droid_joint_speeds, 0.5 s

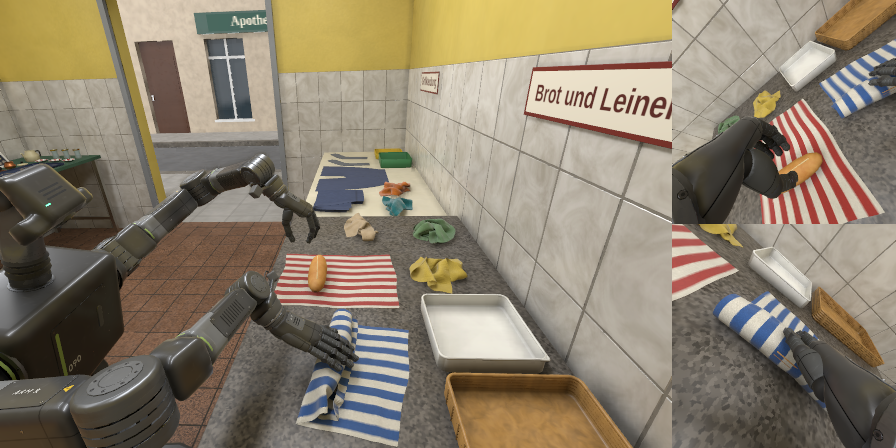R joints 112 12 -101 93 -120 82 -85, 576 18 12, 7 -1 -100, 99 -16 7, 29, tips 55 104 74, 27 143 97, 4 153 102, -18 145 97, -40 123 85. L joints -44 121 79 98 90 -76 35, 549 301 183, 0 0 -100, -100 9 0, 32, tips 15 -23 124, 21 -70 125, 4 -70 125, -13 -71 122, -28 -73 110. Torso joints 171. Base. Camera 635 -550 604, 2 91 -41, 100 -3 -3

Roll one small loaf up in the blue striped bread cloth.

[0.01, -0.01, 0.01, 0.10, 0.02, 0.08, 0.10, 0.70, 0.000, 0.000, 0.000, -0.002, 0.000, 0.000, 0.000, 0.000, 0.000, 0.000, 0.000, 0.000, 0.000, 0.000, 0.000, 0.00, 0.00, 0.00, 0.00, 0.00, 0.00, 0.00, 0.67, 0.000, 0.000, 0.000, 0.000, 0.000, 0.000, 0.000, 0.000, 0.000, 0.000, 0.000, 0.000, 0.000, 0.000, 0.000, 0.000, 0.000, 0.000, 0.000]
